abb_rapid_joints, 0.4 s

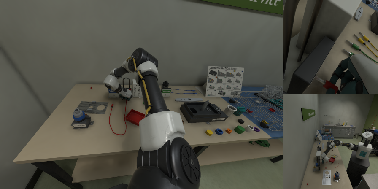R joints -46 127 67 -74 73 -37, 386 -614 20, 10 -14 -99, -83 -56 0, 0, tips 18 36 105, 19 58 107, 6 45 63, -10 43 56, -22 42 51. Torso joints 265. Base. Head -67 34. Camera 77 -87 528, 26 -76 -59, -92 -39 9
MoveAbsJ [-46.3,126.7,66.7,-74.5,73.3,-36.9], vmax, fine, tool0;
g_MoveTo 0.2;
Set_thumb [17.5,36.3,105.0];
Set_index [18.8,57.8,107.3];
Set_middle [6.5,45.1,62.8];
Set_ring [-9.7,42.7,56.1];
Set_little [-22.0,42.2,51.0];
Set_torso [265.2];
Set_base [0.0,0.0,0.0];
Set_head [-67.1,34.0];

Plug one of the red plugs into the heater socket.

MoveAbsJ [-46.9,126.9,65.7,-74.0,73.1,-37.6], vmax, fine, tool0;
g_MoveTo 0.0;
Set_thumb [21.2,58.4,90.8];
Set_index [23.6,35.8,89.4];
Set_middle [6.5,44.4,62.4];
Set_ring [-9.9,42.1,56.0];
Set_little [-21.7,42.2,50.9];
